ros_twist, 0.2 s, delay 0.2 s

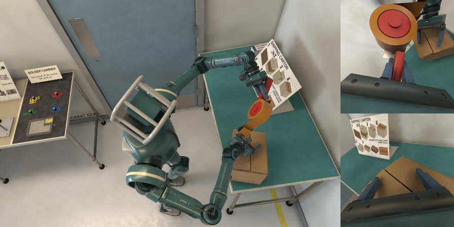R 530 123 209, 55 67 -50, 77 -63 0, 99. L 555 239 448, 46 -68 -56, -46 36 -81, 22. Base. Camera 321 -494 1468, -17 50 -85, 98 15 -11

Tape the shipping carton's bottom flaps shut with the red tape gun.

right_twist: {linear: {x: 0.001, y: 0.001, z: -0.001}, angular: {x: -0.02, y: -0.02, z: -0.03}}
right_gripper: {position: 0.099}
left_twist: {linear: {x: 0.024, y: -0.245, z: -0.001}, angular: {x: 0.74, y: -0.81, z: -0.11}}
left_gripper: {position: 0.000}
cmd_vel: {linear: {x: 0.000, y: 0.000}, angular: {z: 0.00}}
